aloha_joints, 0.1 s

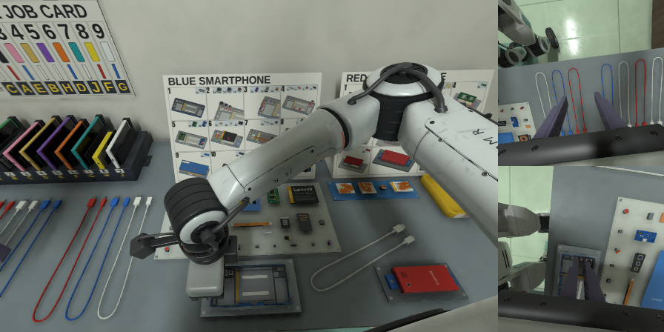R joints 88 12 -104 115 -98 78 27, 303 1 34, 0 -1 -100, 98 -22 0, 12. L joints 119 73 -114 113 99 -90 26, 397 365 165, 0 0 -100, 20 98 0, 60. Torso joints 354. Base. Camera 147 -20 520, 66 -18 -73, -26 -97 0
[2.072, 1.278, -1.990, 1.966, 1.725, -1.577, 0.459, 0.47, 1.536, 0.203, -1.821, 2.007, -1.711, 1.361, 0.470, 0.09, 0.354, 0.000, 0.000, 0.000]

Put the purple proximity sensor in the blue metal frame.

[2.072, 1.278, -1.990, 1.966, 1.725, -1.577, 0.460, 0.47, 1.553, 0.319, -1.831, 2.090, -1.718, 1.358, 0.437, 0.12, 0.354, 0.000, 0.000, 0.000]
